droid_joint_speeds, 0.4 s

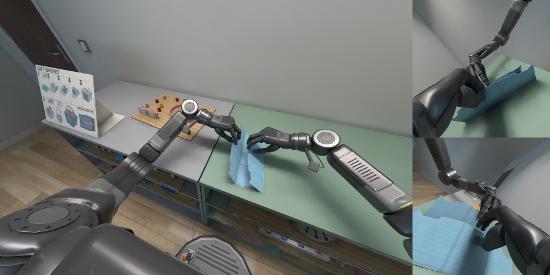R joints 61 35 -63 85 126 -51 -69, 489 -8 70, 1 57 -82, 1 82 57, 19, tips 15 30 124, 24 64 125, 6 63 125, -10 40 66, -22 39 59. L joints 44 27 -27 84 106 -77 -63, 488 72 82, 0 -59 -81, 0 81 -59, 0, tips 13 -42 124, 21 -53 126, 1 -52 124, -10 -43 56, -22 -42 51. Torso joints 279. Base. Head 22 44. Camera 94 31 510, 63 27 -73, 37 -93 -2

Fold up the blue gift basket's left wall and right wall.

[0.29, 0.12, -0.14, 0.10, -0.18, -0.13, 0.34, 0.81, 0.000, 0.000, 0.000, 0.000, 0.000, 0.000, 0.000, 0.000, 0.000, 0.000, 0.000, 0.000, 0.000, 0.000, 0.000, 0.00, 0.00, 0.00, 0.00, 0.00, 0.00, 0.00, 1.00, -0.004, 0.001, 0.000, 0.000, 0.000, 0.000, 0.000, 0.002, -0.003, 0.000, 0.000, 0.000, 0.000, 0.000, 0.000, -0.001, 0.000, 0.000, 0.000, 0.00, 0.00]
